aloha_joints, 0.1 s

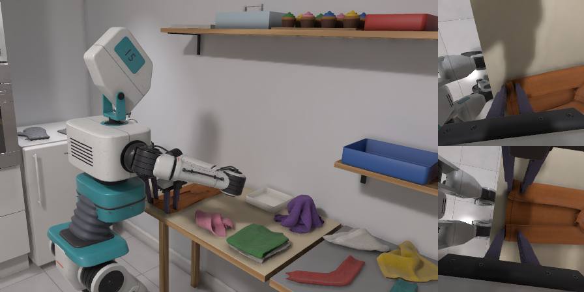R joints 70 35 -86 136 -114 87 9, 292 -58 796, 9 17 -98, 100 -1 9, 35. L joints 94 31 -109 136 73 -72 18, 290 72 795, 10 -10 -99, 100 1 10, 25. Torso joints 289. Base. Camera -621 -1211 1514, 69 67 -28, 70 -71 4
[1.645, 0.536, -1.897, 2.373, 1.277, -1.257, 0.312, 0.19, 1.220, 0.605, -1.504, 2.365, -1.983, 1.520, 0.159, 0.27, 0.289, 0.000, 0.000, 0.000]

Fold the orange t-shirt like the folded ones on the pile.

[1.641, 0.537, -1.902, 2.362, 1.264, -1.253, 0.304, 0.15, 1.219, 0.608, -1.509, 2.352, -2.002, 1.513, 0.143, 0.20, 0.288, 0.000, 0.000, 0.000]
